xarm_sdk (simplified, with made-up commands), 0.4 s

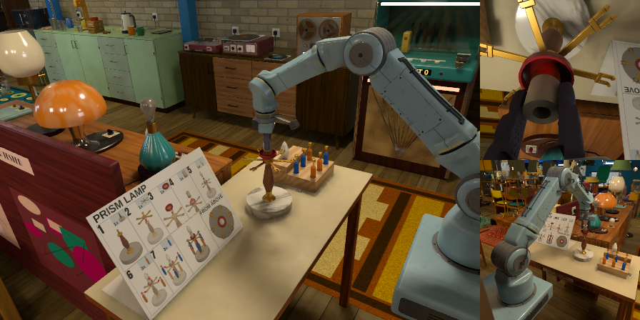R 659 -50 248, -1 0 -100, -37 93 1, 30. Camera 114 850 760, 52 -71 -47, -82 -56 -6
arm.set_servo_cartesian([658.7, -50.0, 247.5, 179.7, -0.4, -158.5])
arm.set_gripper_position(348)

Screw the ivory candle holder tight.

arm.set_servo_cartesian([670.3, -50.9, 245.2, 180.1, -0.3, -205.4])
arm.set_gripper_position(324)
